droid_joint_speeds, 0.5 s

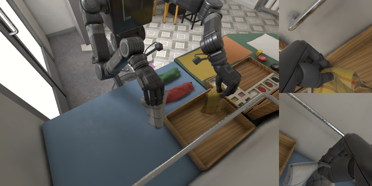R joints 43 13 -13 109 2 -83 19, 612 -205 231, 45 -3 -89, 89 -7 45, 0, tips 15 37 125, 21 51 126, 4 49 126, -13 47 121, -27 49 109. L joints 86 20 -83 71 36 -60 63, 706 79 169, 28 0 -96, -96 0 -28, 0, tips 16 -37 126, 22 -53 126, 3 -50 127, -13 -47 122, -28 -49 109. Torso joints 266. Base. Camera 805 -397 663, -50 28 -82, 52 85 -2

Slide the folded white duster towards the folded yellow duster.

[0.00, 0.00, 0.00, 0.00, 0.00, 0.00, 0.00, 1.00, 0.000, 0.000, 0.000, 0.000, 0.000, 0.000, 0.000, 0.000, 0.000, 0.000, 0.000, 0.000, 0.000, 0.000, 0.000, 0.08, -0.08, 0.06, -0.20, 0.43, -0.18, -0.31, 1.00, 0.000, 0.000, 0.000, 0.000, 0.000, 0.000, 0.000, 0.000, 0.000, 0.000, 0.000, 0.000, 0.000, 0.000, 0.000, 0.000, 0.000, 0.000, 0.000]
